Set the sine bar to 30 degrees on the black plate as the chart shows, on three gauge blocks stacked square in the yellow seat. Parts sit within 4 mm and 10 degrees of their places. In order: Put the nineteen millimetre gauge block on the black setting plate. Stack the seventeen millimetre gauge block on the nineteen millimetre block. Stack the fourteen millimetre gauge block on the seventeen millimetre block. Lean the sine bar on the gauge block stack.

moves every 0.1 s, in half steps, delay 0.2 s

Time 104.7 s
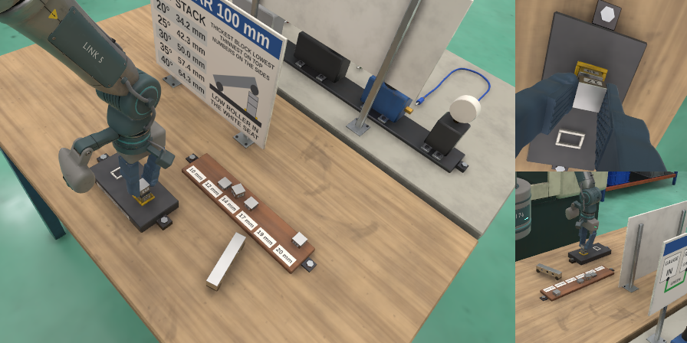C551 R457673366493600493433490427023e433530323

hold
R498500498500502500500
R498504496498502500500
R500506498
R500506498
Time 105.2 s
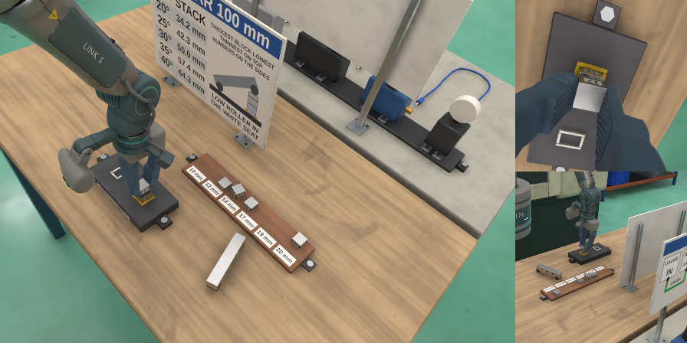C551 R457673366493600493432490428023e433531324

R498506498
R498504498
hold
R498498498
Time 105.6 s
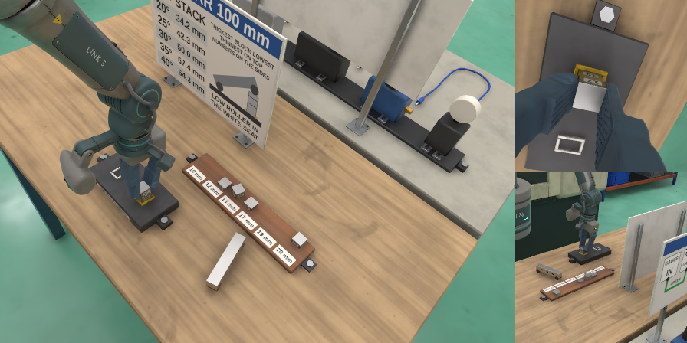C551 R457675366493599492432490428023e433532325

hold
hold
R500498498500500500521
hold
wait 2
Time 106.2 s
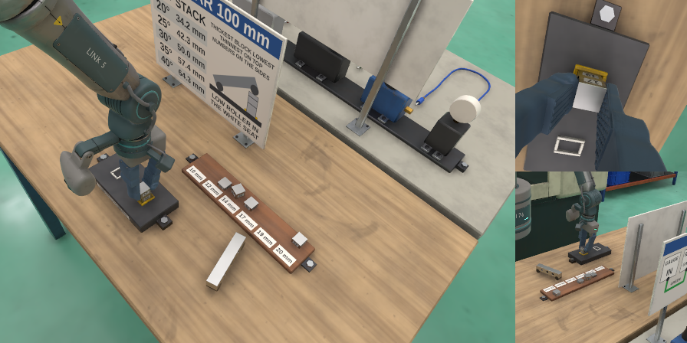C551 R457675366493599492432490428025e434532325

hold
hold
R498496498
R496484498
R498470496
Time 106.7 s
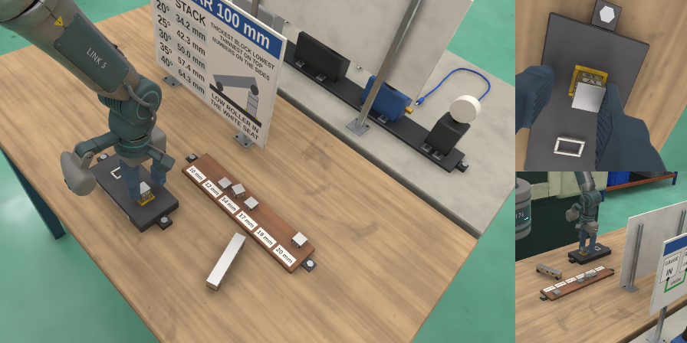C551 R457675366493599492432490428044e433532325

R514456490
R536450487
R566464483500500502500
R592484477
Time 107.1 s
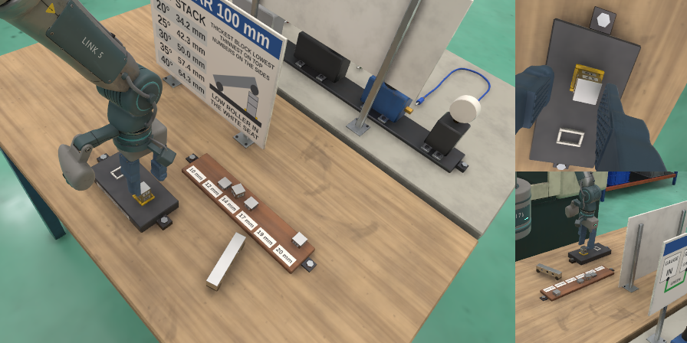C551 R461667364493599492432490428044e434527320

R606502474498500502500
R608506472
R606510472498500500500
R604510472498500500500
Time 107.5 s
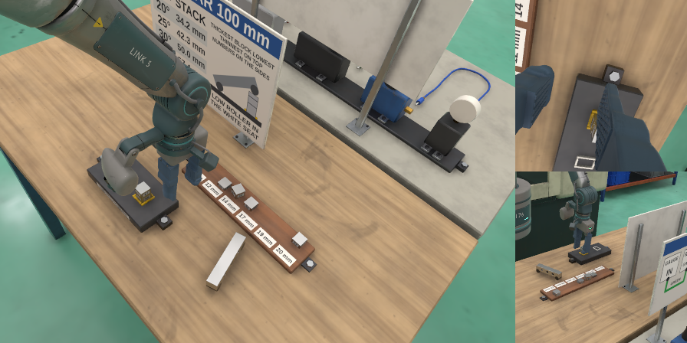C551 R482666360491599491432488428044e445532316

R606510474498500500500
R606508474498500500500
R606508474498500500500
R604510474498500500500
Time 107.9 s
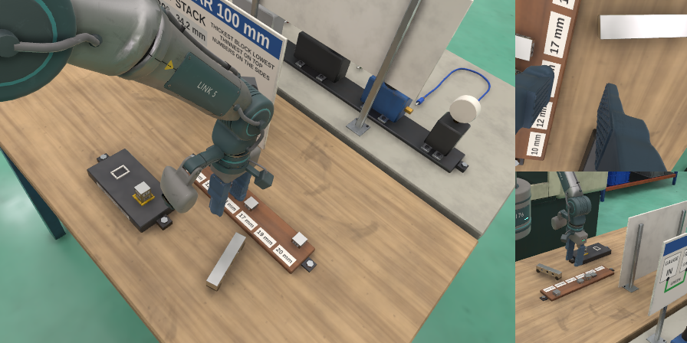C551 R506669354489599490432485428044e458543312

R604510474498500500500
R600508474
R588508477498498500500
R572506481
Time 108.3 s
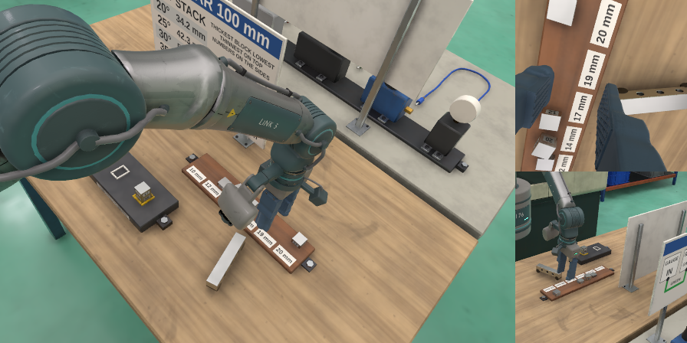C551 R529671349488599488433483428044e469560308

R548504487
R528500492
R510498496
hold
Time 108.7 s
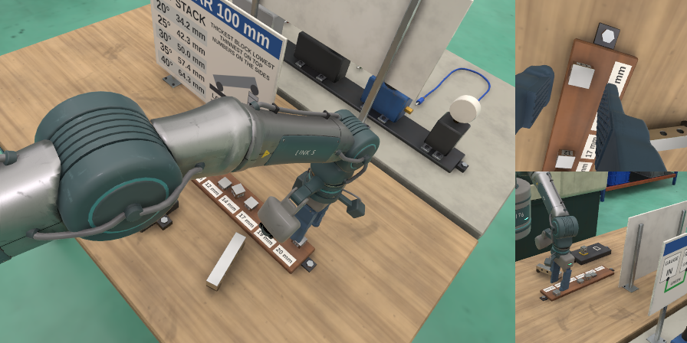C551 R542673346487598488433482427044e474575306

hold
hold
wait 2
R492496500
hold
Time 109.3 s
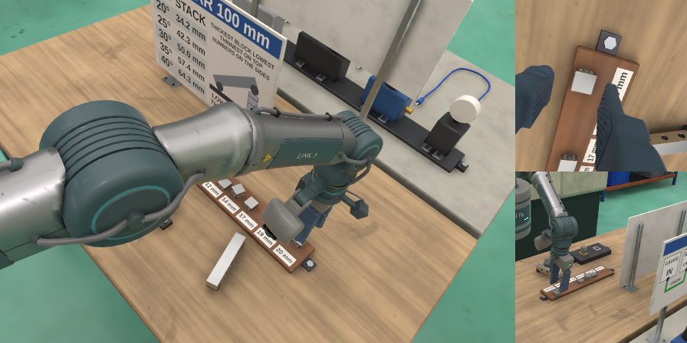C551 R542673346488598488433483427044e474576306

R494496498
hold
hold
R496506498
R494520496
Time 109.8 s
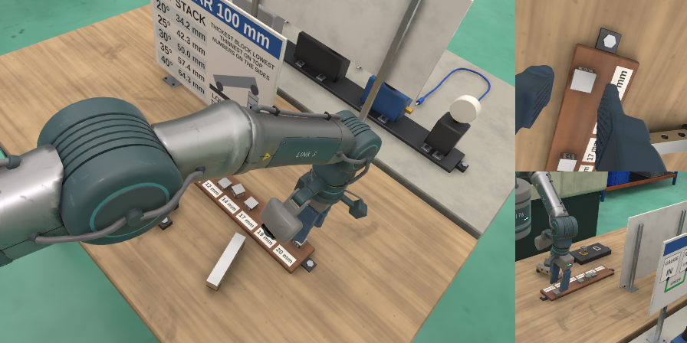C551 R542673346488598488433483427044e474575306

R494534496
R496542498500502500500
R498534500
R498520500
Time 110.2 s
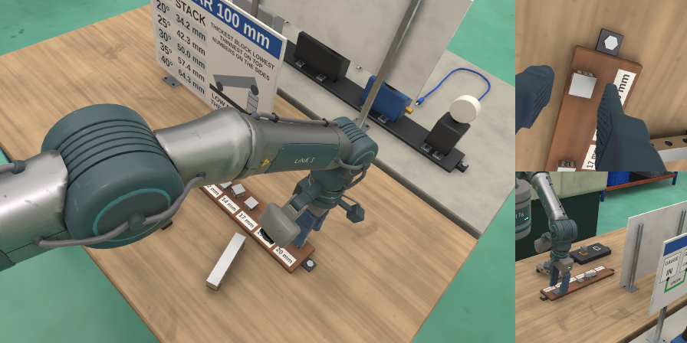C551 R541679346488598488433483428044e475581306

hold
hold
hold
hold
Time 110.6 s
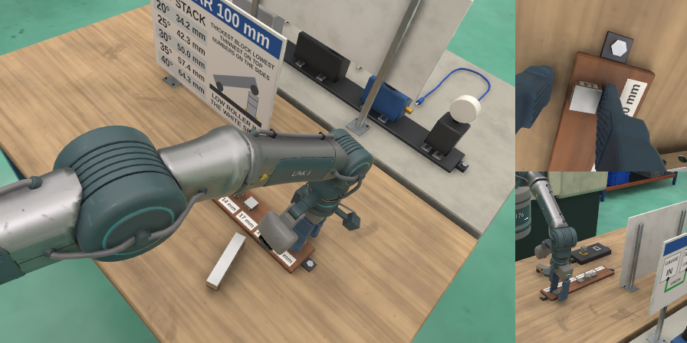C551 R542683346487598488433482428044e475584306

R496498498500500500460
R496498498500500500460
R496496498500500500460
hold
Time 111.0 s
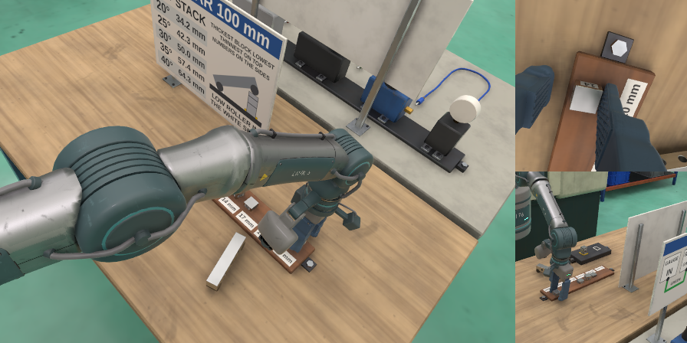C551 R542683346487598488433482428044e475585306

R494496498500500498472
hold
hold
R496484498
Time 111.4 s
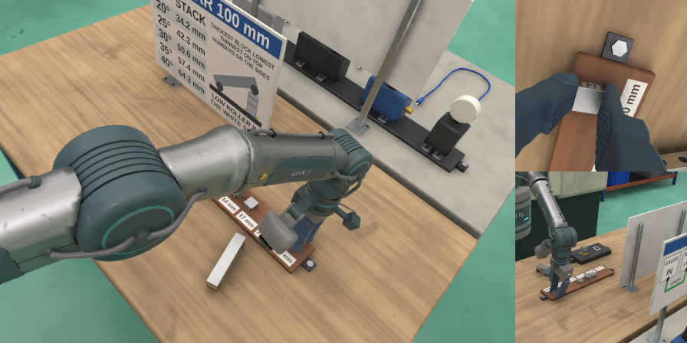C551 R542683346488599488433483428023e475584306

R494468498
R486444500
R474426504
R452426509
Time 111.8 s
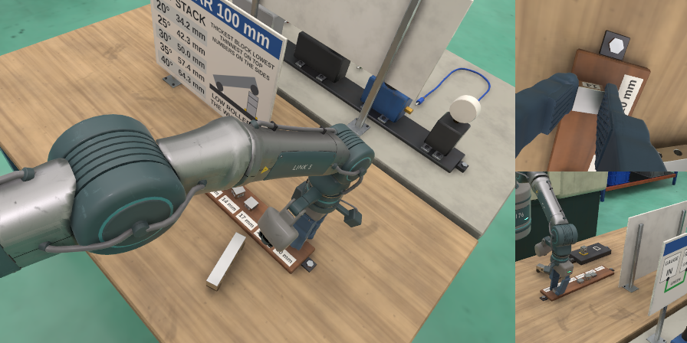C551 R541677346488599488433483428023e474577306

R432440513
R412462519498500502500
R400478522
R394490524
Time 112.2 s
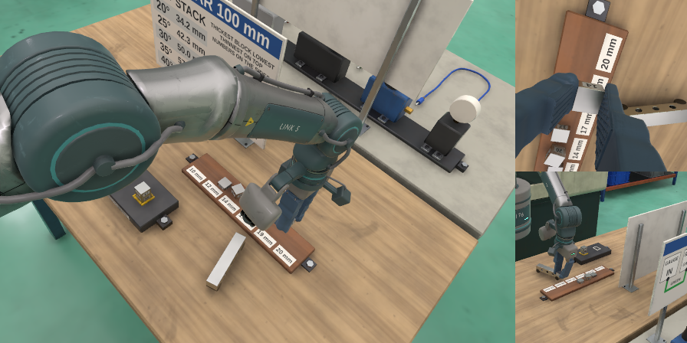C551 R528665349489599488433483428023e467555308

R394492524
R396492522500498504500
R396492522
R396492522
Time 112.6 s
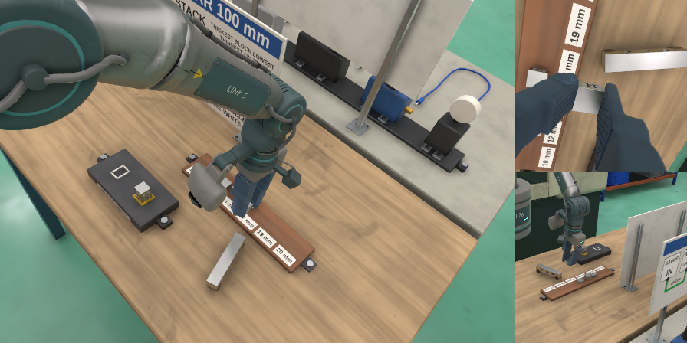C551 R505664354488598487433482428023e457541312

R394492522
R394492524498500502500
R394492524
R396496522
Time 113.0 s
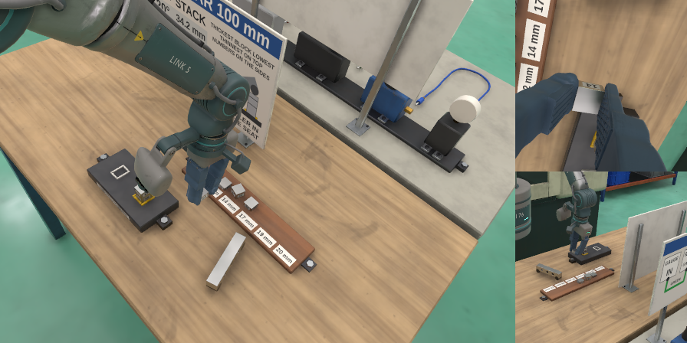C551 R483663359488598486433481428023e446533316

R402498520
R418508519
R438520515
R462524505
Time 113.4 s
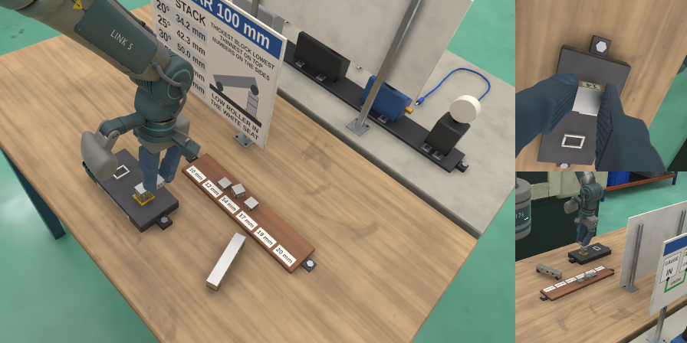C551 R463663364488598486433481428023e435528320

R484518502
R496508498
hold
hold
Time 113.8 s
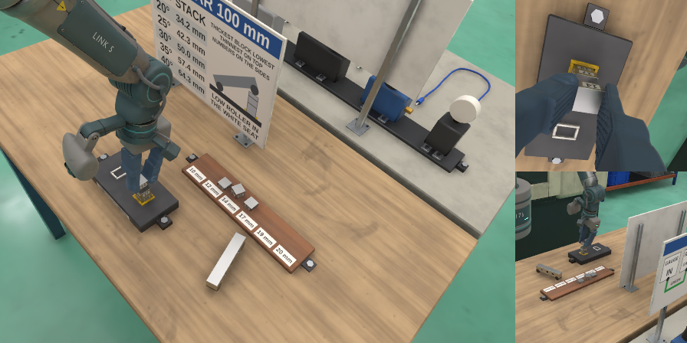C551 R458668365487598486434480428023e434530323

hold
hold
hold
R502498498
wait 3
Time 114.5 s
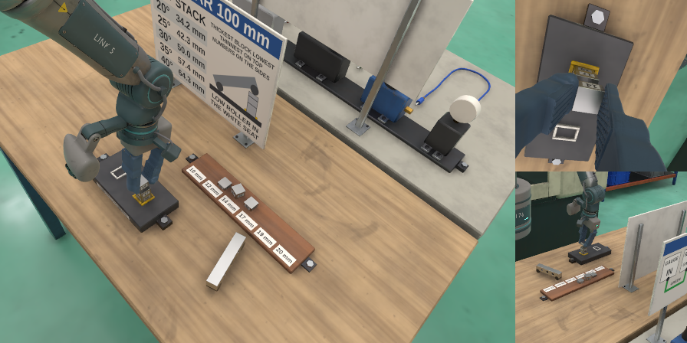C551 R458668365487598486434481428023e434530323

R500500500500502500500
R500504500
R500506500
R498506498
R498506498500500500500
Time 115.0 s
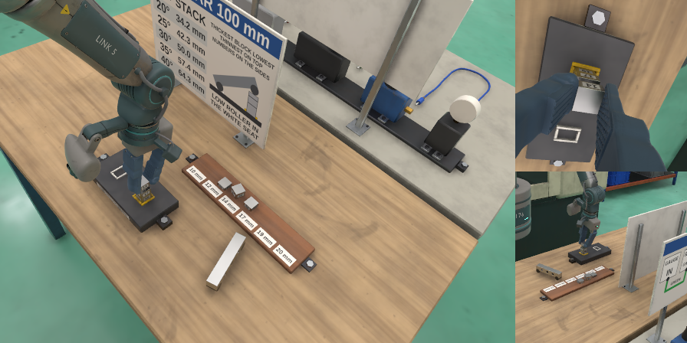C551 R458669365486598486433480429023e435531323

R498504498
hold
R500498500500500500500
hold
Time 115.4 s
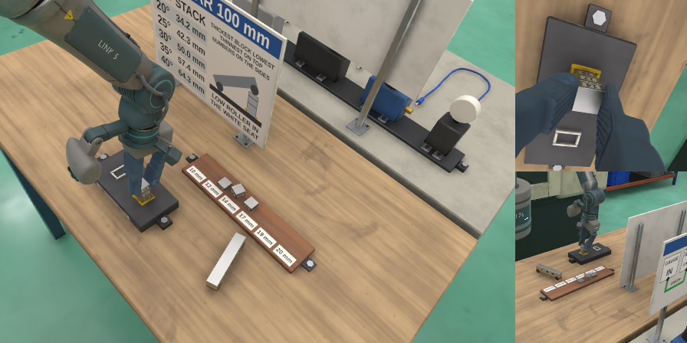C551 R458671365486598486433480429023e435532324

hold
R498498498500500500521
hold
hold
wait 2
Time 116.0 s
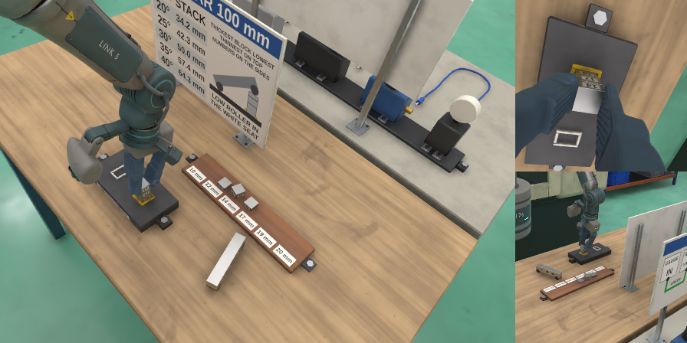C551 R458671365486598485433480429023e435533324

hold
R498496498
R498486496
R498472494
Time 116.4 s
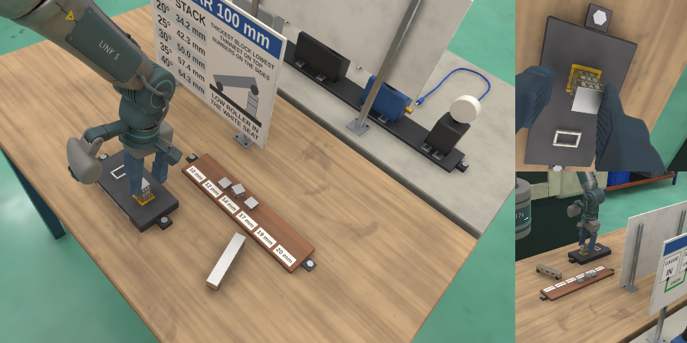C551 R458671365486598485433480429044e435533324

R508458488500502500500
R520454480500506500500
R534466471502518498500
R541484467502528496500
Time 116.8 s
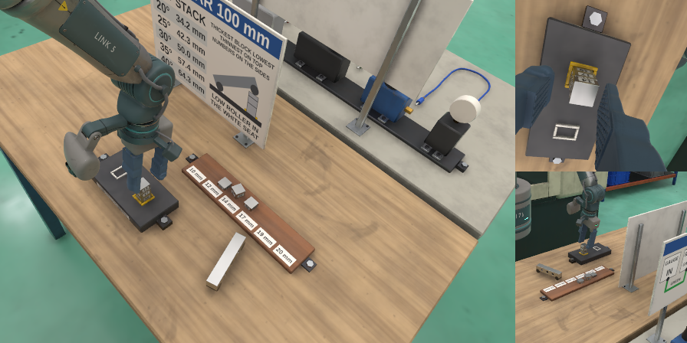C551 R459664364486598486432480429044e435527320

R543498467504534496500
R540504469504536496500
R538506469502536496500
R538506469502534494500
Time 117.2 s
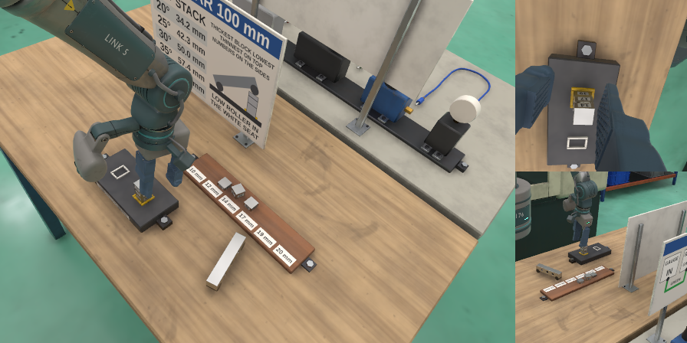C551 R468662357486599491418483445044e440525314

R538508469502536494500
R538506469502536494500
R538508469502536494500
R538508469502536494500
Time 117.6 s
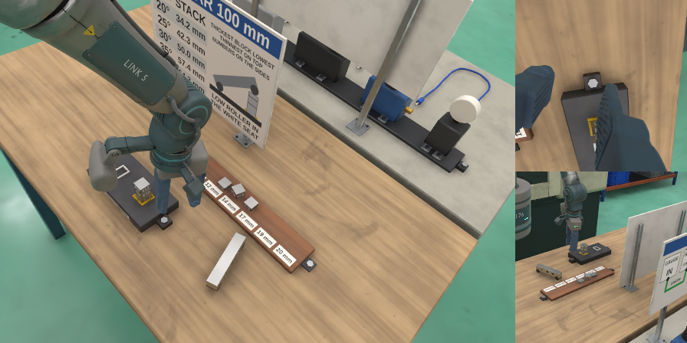C551 R478664350488599497405488472044e445525309

R538508469500534494500
R538506469500534494500
R538508469500536492500
R536508469498536492500
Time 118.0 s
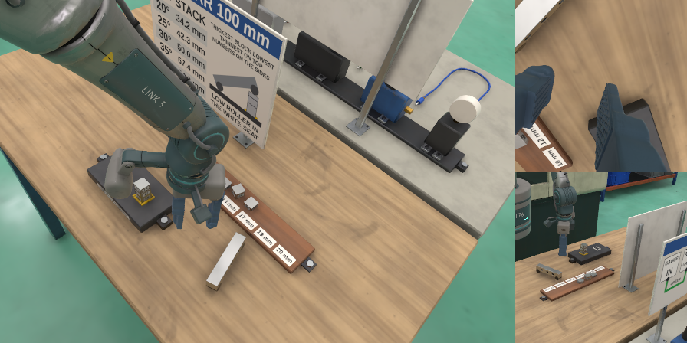C551 R486666344491600500401491495044e450525305

R536508469498536494500
R538506469498536494500
R536506471498532494500
R530504474500528494500
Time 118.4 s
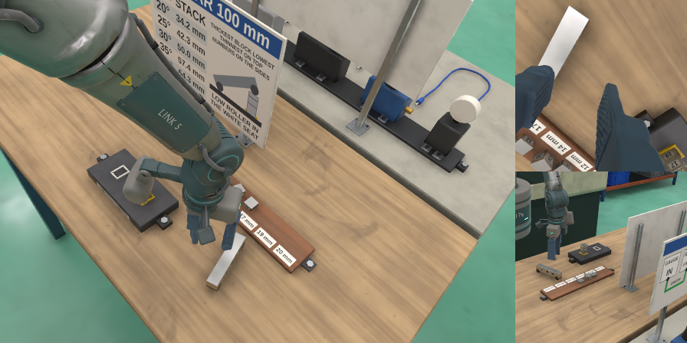C551 R496669337496600501403496526044e454527302

R520502480500520496500
R510500488498512498500
R504500494498506498500
hold
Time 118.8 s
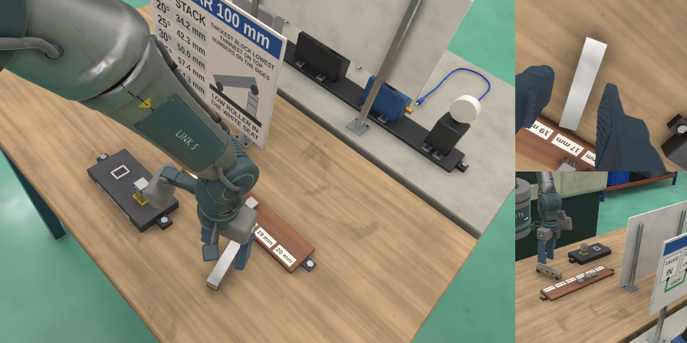C551 R501670333499600501408499540044e456528300

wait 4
R496496500
hold
R496496500
hold
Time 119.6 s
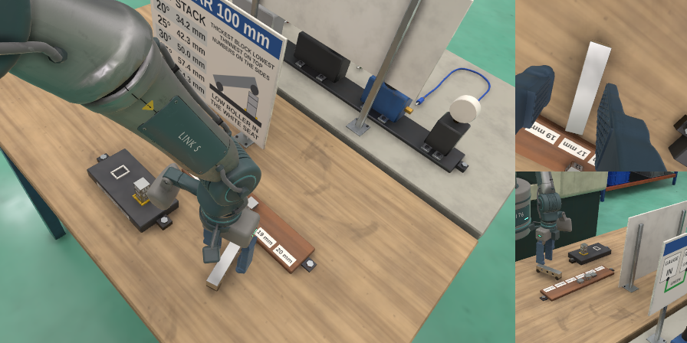C551 R501670332499600500409500542044e456528300

hold
R498506502
R500516506
R502534510
R502546512
R502546508
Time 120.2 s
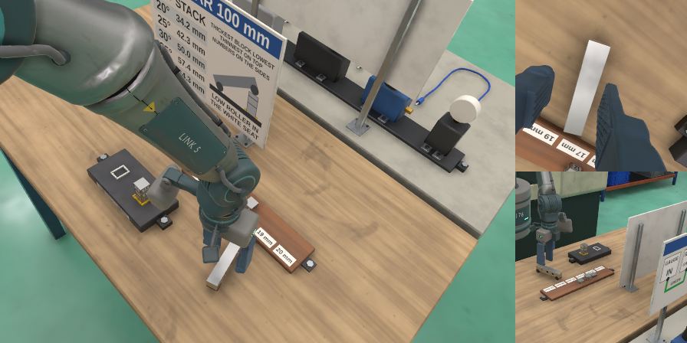C551 R502674334499600500409499542044e458531302

R502538502
R500526498
R500516496
hold
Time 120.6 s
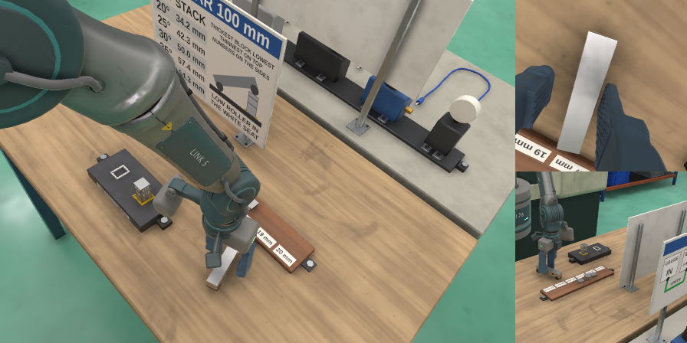C551 R502683335499600500409499542044e461538304

hold
hold
R496498500500500500460
R496498500500500500460
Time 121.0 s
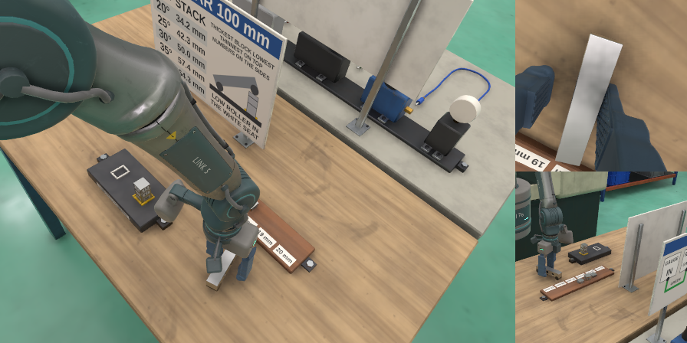C551 R503684335499600500409499542044e462539304

R498498500500500500460
R498496500500500500468
hold
hold
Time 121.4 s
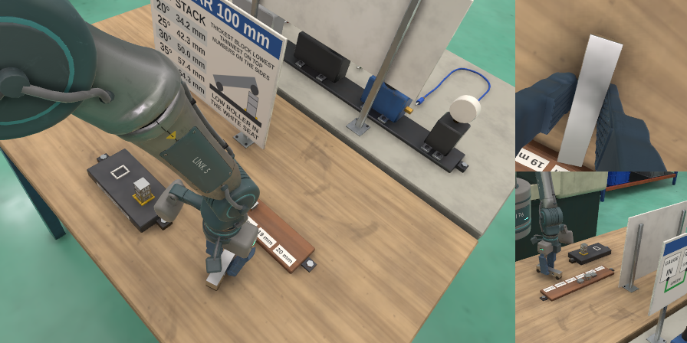C551 R503684335499600500409499542024e462539304

R498490500
R498476500
R494450502500498500500
R488422506498494500500
R478410512494486502500
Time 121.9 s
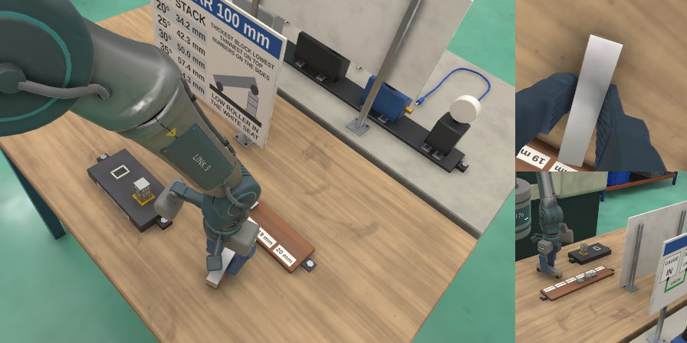C551 R502680335499600500409499541024e460536303

R468416520490476504500
R458432527488468506500
R452444531486466506500
R449454533486464506500
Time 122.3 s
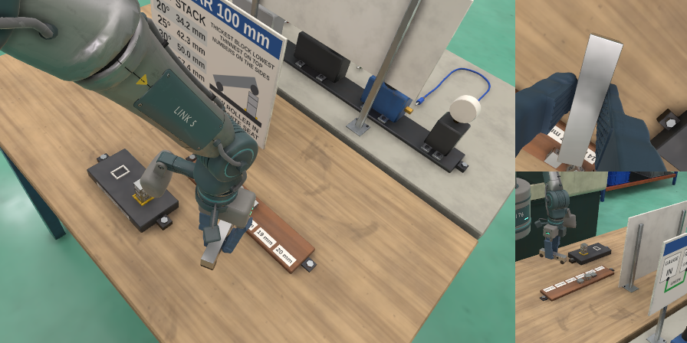C551 R496664339496600493403498526024e451526304

R445462537486464504500
R441470539484466502500
R441476539484466502500
R441480539484466502500
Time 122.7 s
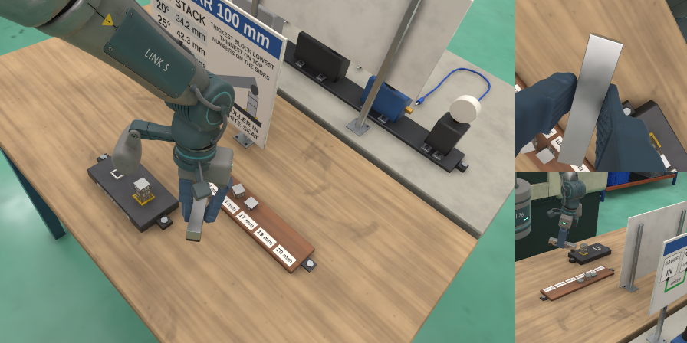C551 R485656347497598481400497500024e443523310

R441482539486466500500
R439482541486466498500
R439482541486466498500
R441484541486466498500
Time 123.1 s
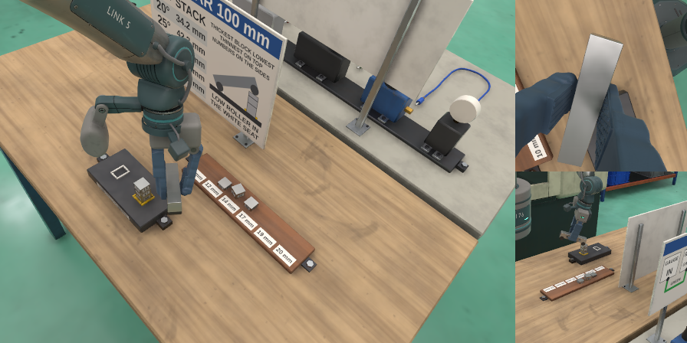C551 R473653355503595470403495474024e433524318

R443484541486466496500
R443486541486466494500
R443490539486466494500
R447504537486466494500
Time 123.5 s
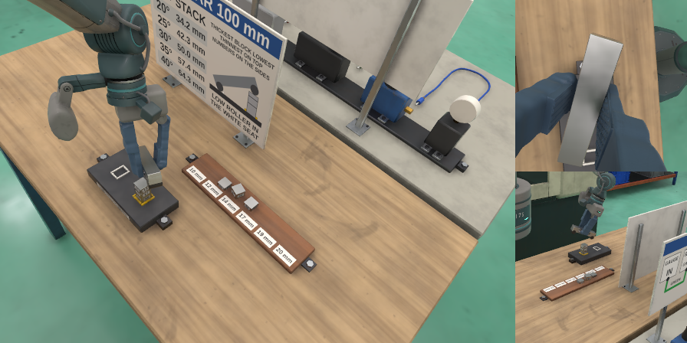C551 R461651365515591462413494451024e422526326

R455528533488466494500
R470550524492474494500
R484562510496484496500
R494556502498492498500
